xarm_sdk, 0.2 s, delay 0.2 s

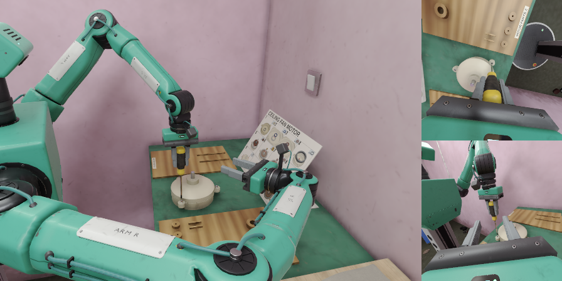R 591 -163 262, -42 91 -3, 91 42 1, 50. L 506 19 203, 0 1 -100, -98 18 1, 29. Base. Camera 207 -744 651, 43 80 -41, 88 -47 2
right.set_servo_cartesian([590.6, -162.7, 262.2, 171.1, -88.1, 123.9])
right.set_gripper_position(389)
left.set_servo_cartesian([505.6, 19.1, 203.1, 179.7, 0.3, -100.2])
left.set_gripper_position(223)
base.move(0.0, 0.0, 0.0)

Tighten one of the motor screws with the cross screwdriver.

right.set_servo_cartesian([590.7, -163.1, 262.0, 171.6, -88.1, 123.4])
left.set_servo_cartesian([504.9, 13.9, 195.0, 179.7, 0.3, -100.2])
left.set_gripper_position(146)
